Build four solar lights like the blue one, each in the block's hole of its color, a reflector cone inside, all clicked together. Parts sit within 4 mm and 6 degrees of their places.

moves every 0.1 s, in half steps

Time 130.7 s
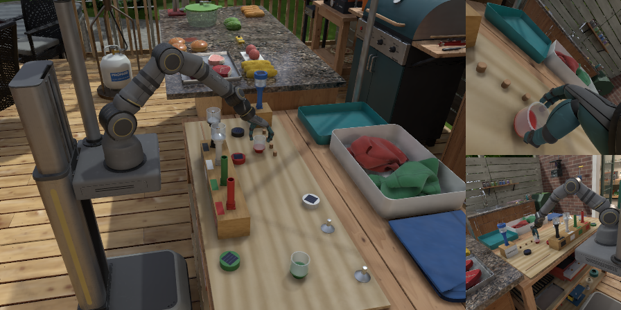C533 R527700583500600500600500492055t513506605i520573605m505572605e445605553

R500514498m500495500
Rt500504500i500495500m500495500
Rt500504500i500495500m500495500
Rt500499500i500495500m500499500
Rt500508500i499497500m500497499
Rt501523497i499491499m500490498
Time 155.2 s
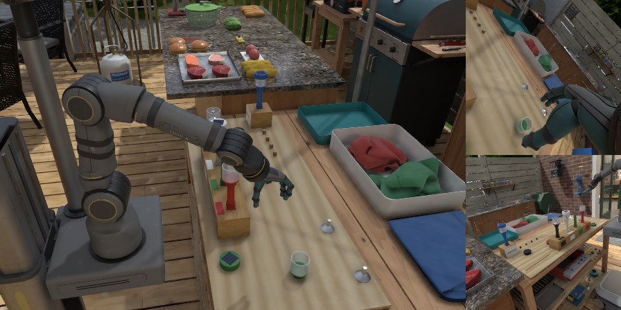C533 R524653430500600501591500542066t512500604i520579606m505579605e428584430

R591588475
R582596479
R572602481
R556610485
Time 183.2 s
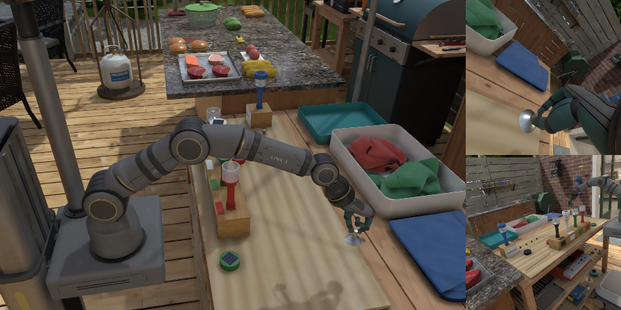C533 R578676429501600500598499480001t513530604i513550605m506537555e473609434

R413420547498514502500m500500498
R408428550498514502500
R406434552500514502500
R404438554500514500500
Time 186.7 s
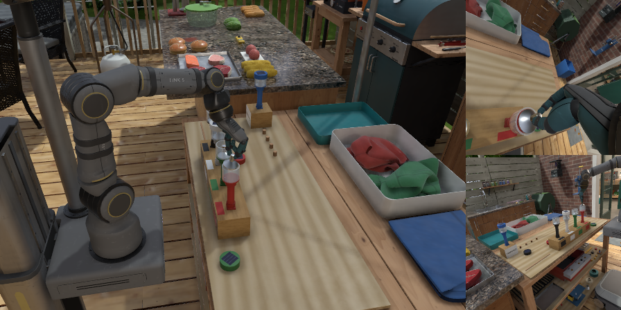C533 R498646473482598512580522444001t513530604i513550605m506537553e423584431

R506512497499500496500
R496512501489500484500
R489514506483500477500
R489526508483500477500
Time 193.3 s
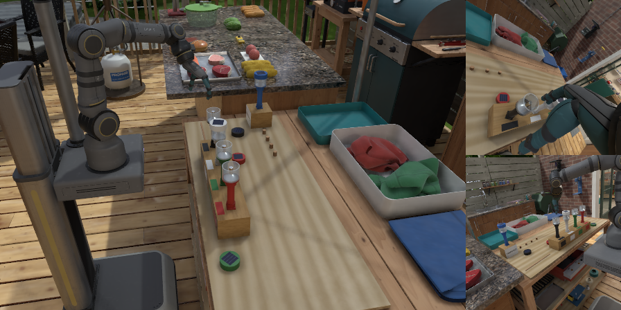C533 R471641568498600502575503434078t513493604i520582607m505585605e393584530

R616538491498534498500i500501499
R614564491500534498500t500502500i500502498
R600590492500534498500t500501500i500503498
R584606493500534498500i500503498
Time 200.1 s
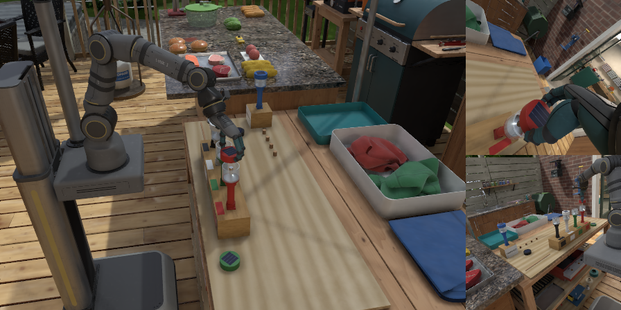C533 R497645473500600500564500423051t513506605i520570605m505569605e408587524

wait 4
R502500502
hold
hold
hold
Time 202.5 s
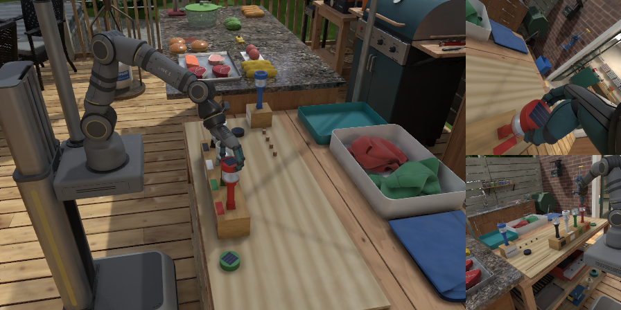C533 R497654473501600499564499424051t513506605i520569605m505569605e410587525

R500528500
hold
hold
hold
R502510500
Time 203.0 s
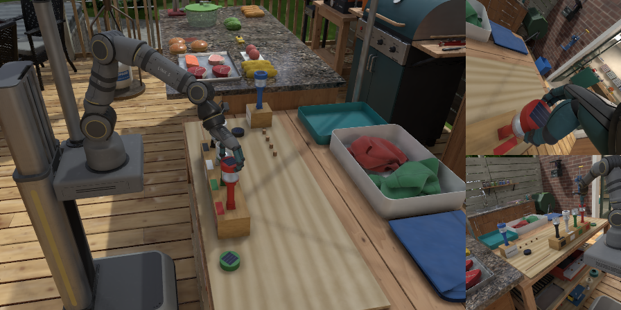C533 R497655473502600499565498424051t513505604i520569605m505568604e410587525

R502498500
R502490500
R502488500
R500488500
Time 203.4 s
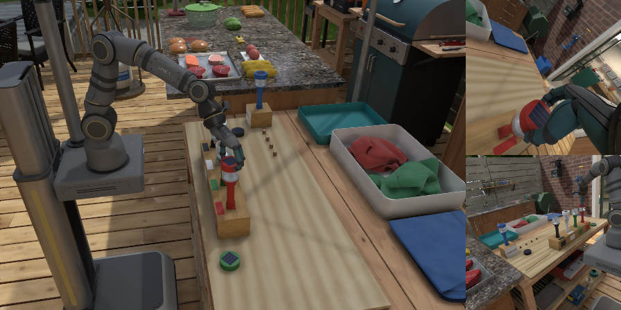C533 R497654473501600499565499424051t513505604i520569605m505568604e409587525

hold
hold
R502498498
hold
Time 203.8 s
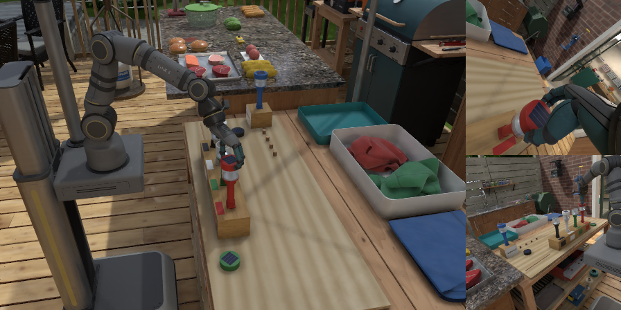C533 R497653473501600499564499424051t513505604i520569605m505568604e409587525

hold
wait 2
R500506500
R500514500
hold
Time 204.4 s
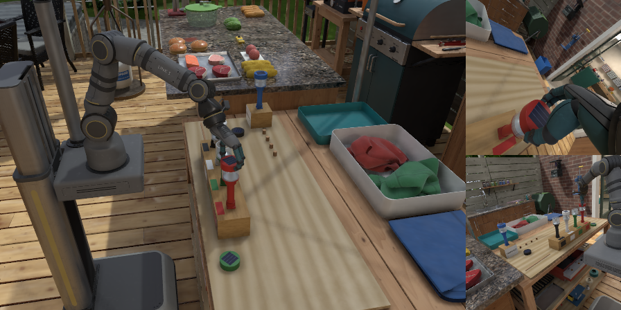C533 R497654473501600499565499424051t513505604i520569605m505568604e409587525

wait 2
Rt501521498i499490499m500490498
R502498500t500499500i500499500m500499500
R502494500i500501500m500501500
R502488500t500499500i500502500m500502500
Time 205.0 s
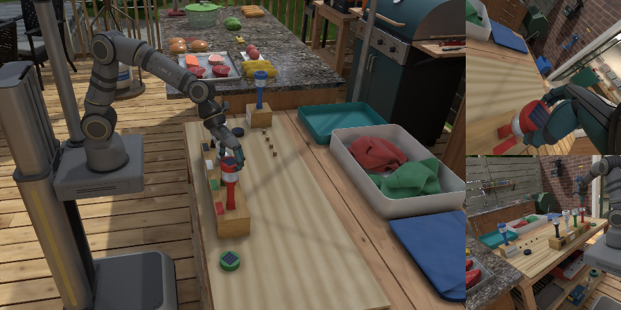C533 R497654473501600499564499424055t513502604i520569605m505569605e409587525

R500466500500496500500t500499500i500503500m500502500
R499442496500492500500t500499500i500503500m500503500
R498414480500486500500t500494499i500508500m500508500
R500400457500478500500t500493499i500511500m500512500
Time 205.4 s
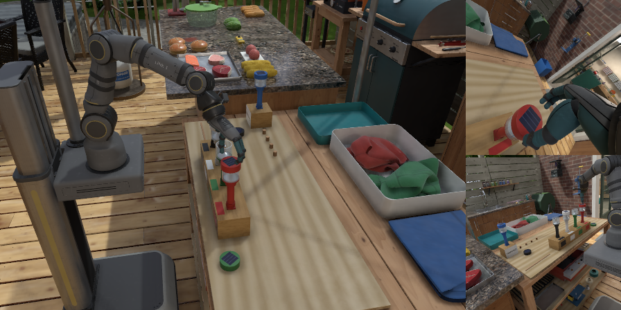C533 R497647473501600499567499426058t512501604i520572605m505572605e407586524

R499410427500474500500t500495500i500508500m500509500
R498438401500470502500i500504500
R497490387500470502500t500500501
R500538388500470500500
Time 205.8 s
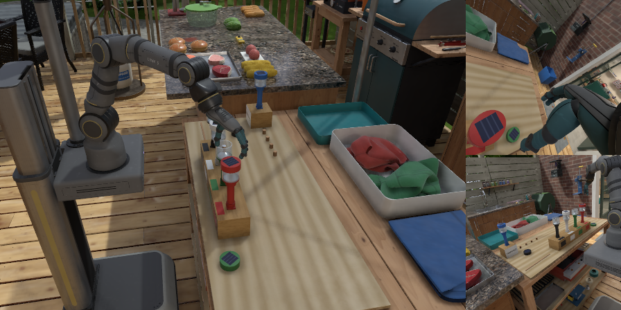C533 R497633457500600500579500439074t512495604i520582605m505582605e412589518

R499578405500470500500
R498602421500472498500
R497618442500472498500
R498626454500472500500
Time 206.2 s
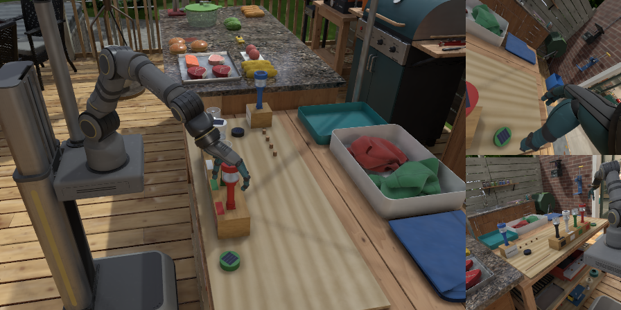C533 R496649442500600500589500454073t512496605i520582605m505582605e418594508

R500630465500470500500
R501630473500470500500
R501632482500470500500
R499632486498472500500
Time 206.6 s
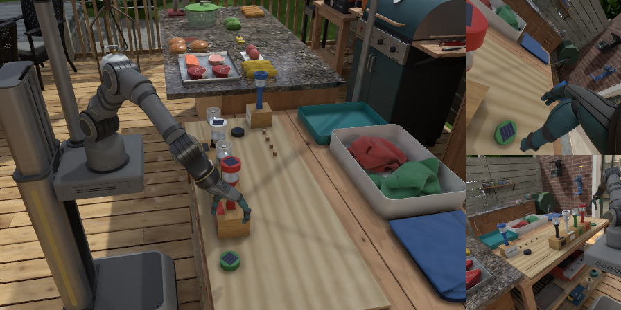C533 R496670437500600501595500469073t512496605i520582605m505582605e422601497

R500632490498472500500
R501628494500472500500
R500612498500476500500
R500588500500482498500
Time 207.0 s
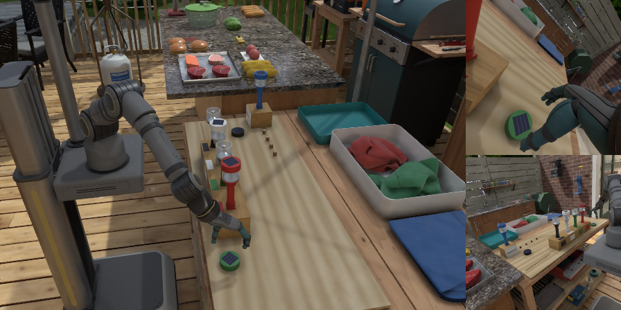C533 R496696435499600500599501487073t512496605i520582605m505582605e425611487

R500552502
hold
R500504500
hold
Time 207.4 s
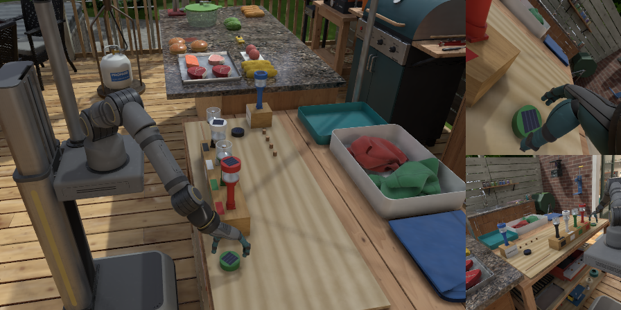C533 R496703435500600500600500491073t512496605i520582605m505582605e425615484

hold
R500524500t500502500i500497500m500496501
R500544500500498502500t500504500i500494500m500494501
R500550500t500504500
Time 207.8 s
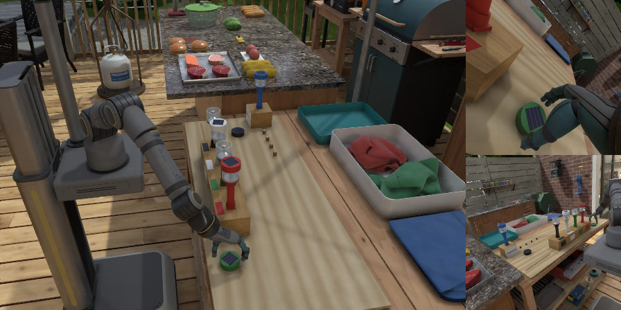C533 R496706435500600500600500492069t513498605i520579605m505579605e425617483

R502536500t500504500i500494500m500495500
Rt500504500i500494500m500495500
Rt500504500i500494500m500495500
R500500500t500504500i500495500m500495500
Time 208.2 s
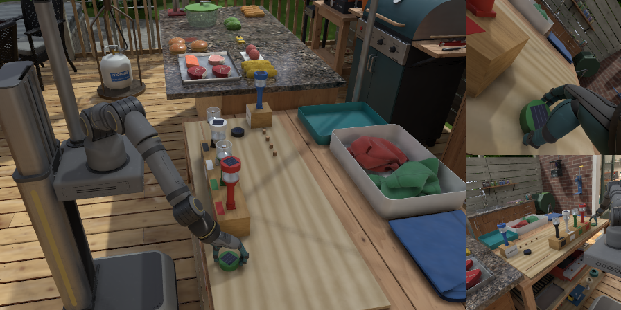C533 R496711435500600500600500492057t513503605i520572605m505572606e426620481

Rt500504500i500494500m500495500
Rt500499500i500499500m500495500
Rt500507500i500497500m500497499
Rt501523498i499490499m500491497
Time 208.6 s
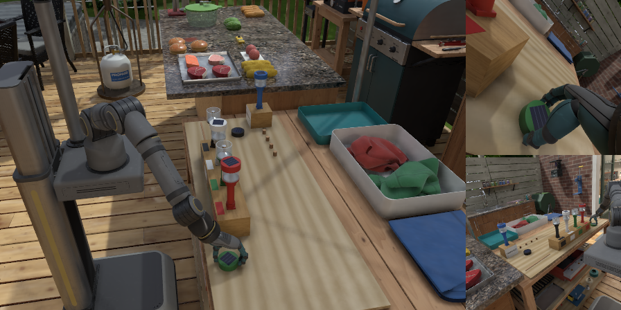C533 R496711435500600500600500492054t513503605i520570605m505569605e426620481

Rt503538494i498483498m500485496
Rt503539491i498481497m500483495
R500494502t503539490i498479496m499481495
R500474502
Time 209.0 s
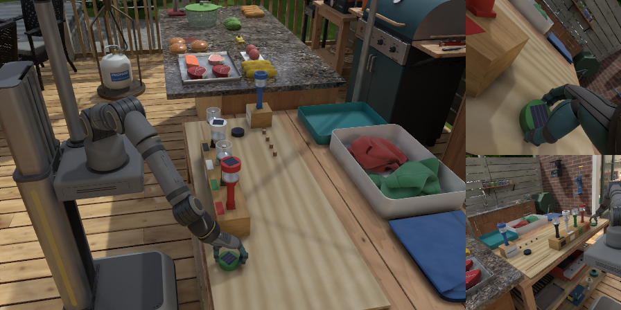C533 R496710435500600500600500492051t513506605i520570605m505569605e426620481

R502446502
R502412500
R502388502
R501374504500494500500
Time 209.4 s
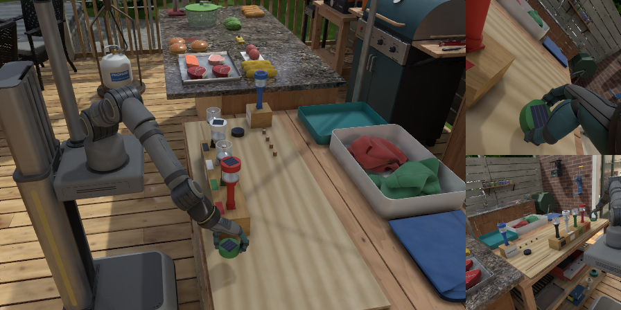C533 R496695435500600500600500492051t513506605i520570605m504569605e425613485

R499370508500488500500
R499370514500484500500
R500372520500484500500
R500374531500482500500
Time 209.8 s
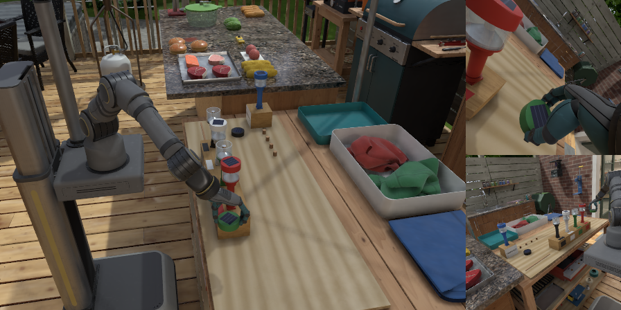C533 R496672437500600500600500502051t513506605i520570605m504569605e421605491

R499376541500482502500
R498382555500482502500
R496388568500482502500
R495400580502482500500
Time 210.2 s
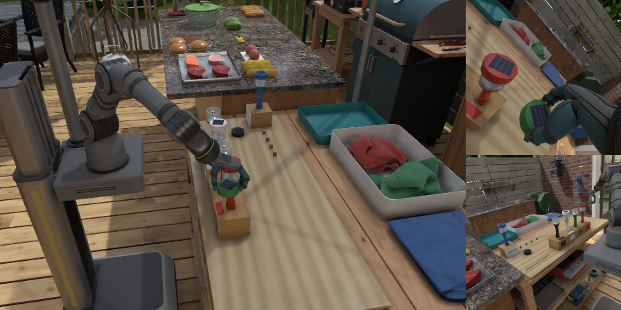C533 R495651447499600500599501513051t513506605i520570605m504569605e418598497

R495410593502482500500
R495424603502482500500
R496436613500482502500
R496452619500482502500
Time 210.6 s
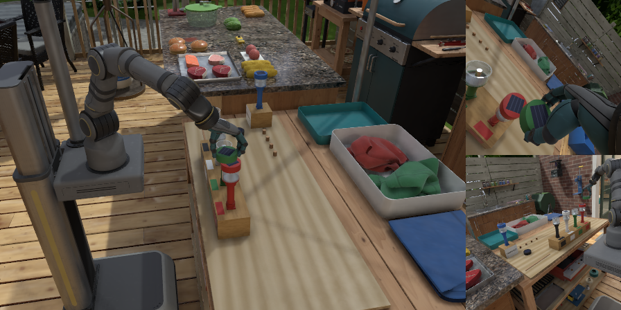C533 R494637466499600500597501524051t513506605i520570605m504569605e412591507

R495468625500482502500t501538490m501481495
R493484627502484500500
R493498629502482500500
R492518623500482500500
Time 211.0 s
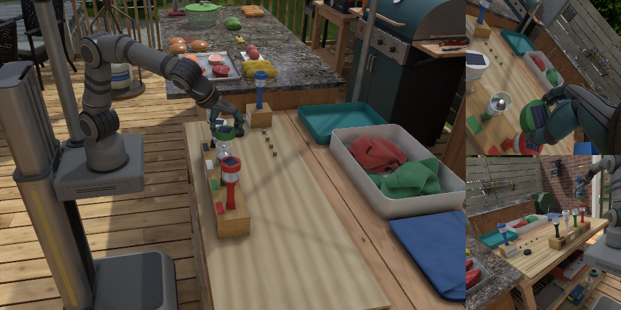C533 R493635486500600500595500532051t511506604i520569605m506569605e404586516

R495534615500482502500
R495550584500486502500t505538491
R497556551502488502500
R498542523
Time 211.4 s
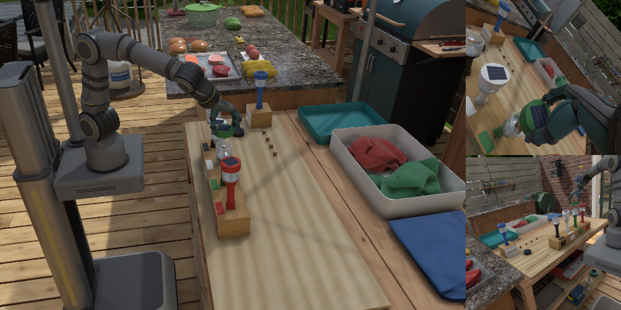C533 R492644503499600500591501542051t511506604i520569605m506569605e400585521

R501520508500496500500
hold
hold
hold
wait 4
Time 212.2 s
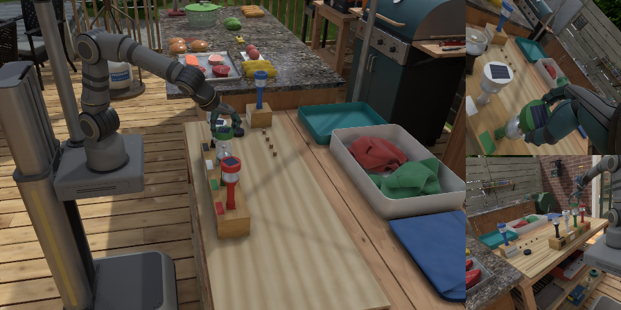C533 R492645503499600500590501543051t512506604i520569605m506569605e400585521

R508520501494500513500
R515538503488502525500t505539490m499481495
R517544505487502527500
R511532502490500522500
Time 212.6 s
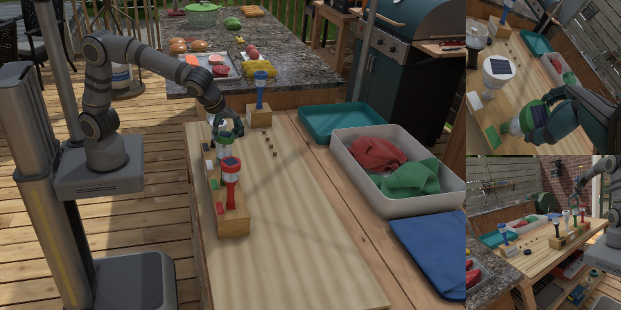C533 R494650504488599495590513542051t513506605i520569605m505569605e405586519

R500518498494500513500
R491508496
R489502494
R489500494500500498500
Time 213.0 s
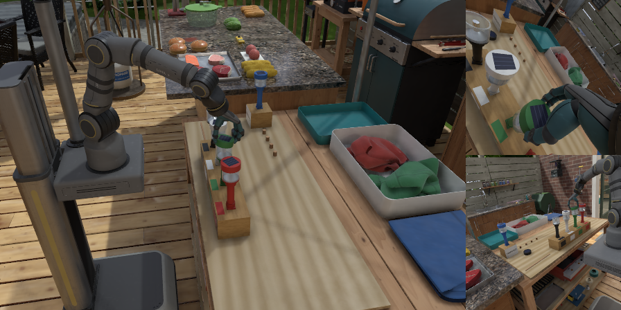C533 R493652503482598492589519541051t513506605i520569605m505569605e407587519

R491502496504500489500
R493504497510500480500
R498504498513500473500
R502506500513500473500
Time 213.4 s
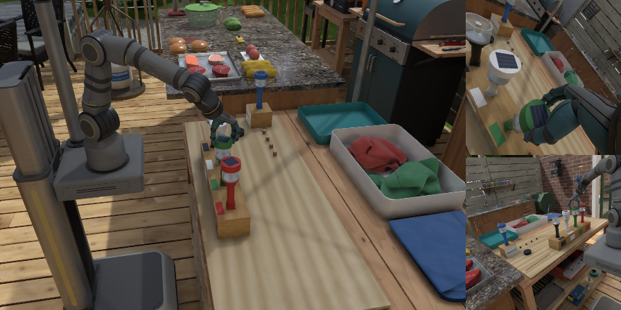C533 R491653503490599496590511542051t513506605i520569605m505569605e403586520

R502512500
R502518500
R502524500
R502528500500500500500
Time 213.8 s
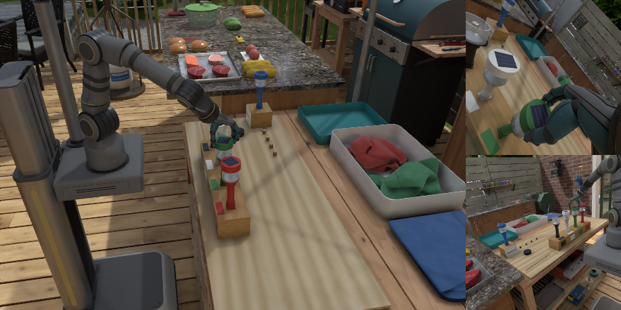C533 R492654503500600500591500542051t513506604i520569605m505569605e402585520

hold
R500526500
hold
hold
R502508500
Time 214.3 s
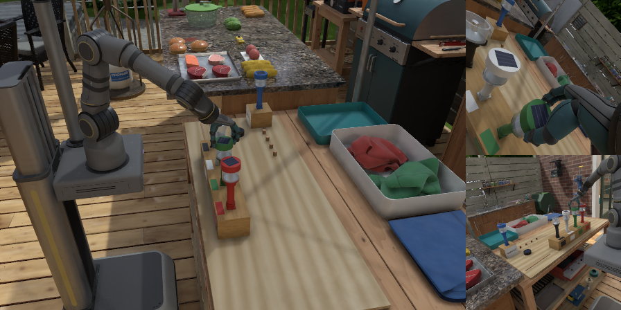C533 R492655503501600500591499542051t513505604i520569605m505568605e402585520

R500494500
R502488500
R500484500
hold
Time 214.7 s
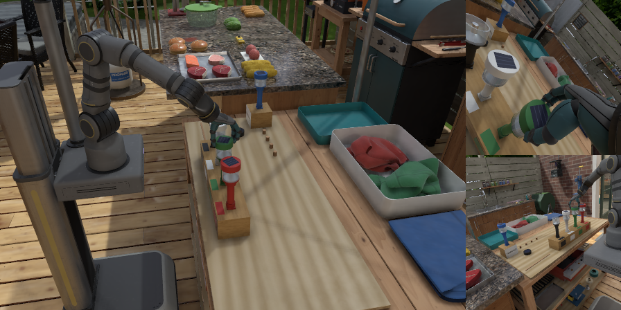C533 R492653503500600500591500542051t513505604i520569605m505568605e401585520

hold
hold
hold
R502506500
R502512500
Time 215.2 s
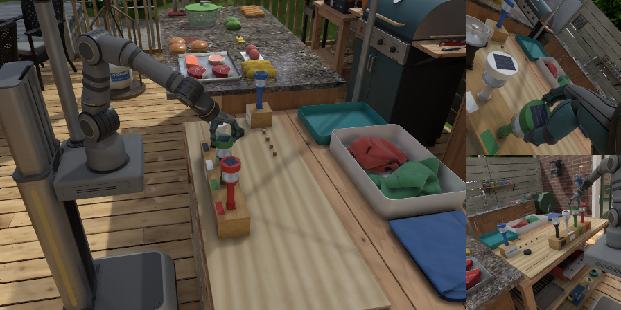C533 R492653503500600500591500542051t513505604i520569605m505568605e401585520

R500512502
R500506502
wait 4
Rt501521498i499490499m500490498
R502496500t499500500i500499500m500499500
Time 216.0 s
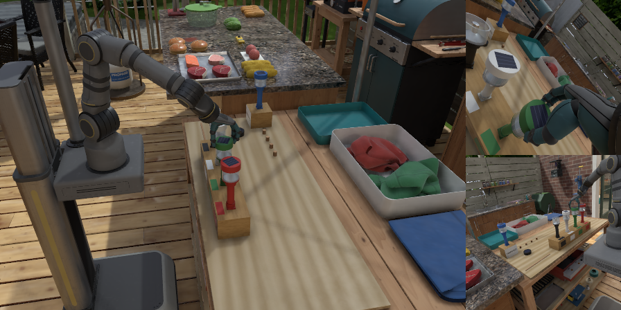C533 R492654503500600500591500542051t513505604i520569605m505568605e401585520

R502492498t500499500i500501500m500501500
R502486500t500499500i500502500m500502500
R501470504t500499500i500502500m500502500
R501452516t500499500i500503500m500503500
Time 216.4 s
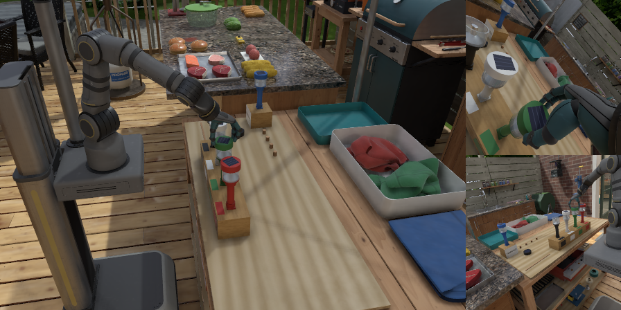C533 R492652503500600500591500542056t513502604i520571605m505570605e401585521

R505450550t500494499i500508500m500508500
R510460588t500492500i500511500m500512500
R513476614t500494500m500509500
R515486625t500498500
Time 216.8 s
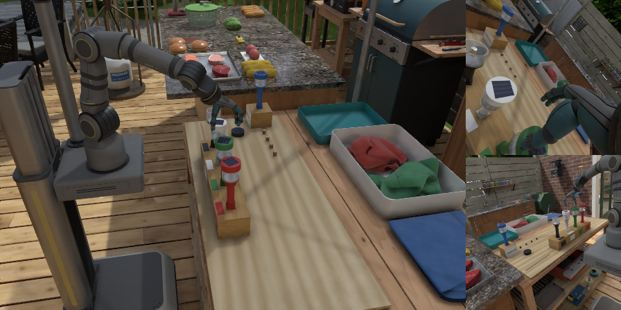C533 R493645513500600500591500542071t513496604i520580605m505579605e397584524

R515494627t500501500i500501500
R516502629
R515508627
R515512627
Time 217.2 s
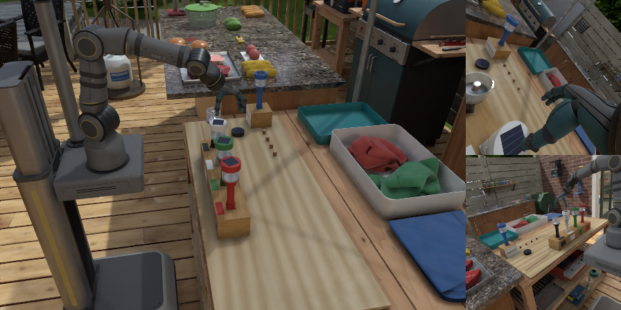C533 R496644539500600500591500542074t513496604i520582605m505582605e397584527

R515516627
R515520627
R515526627
R515530625
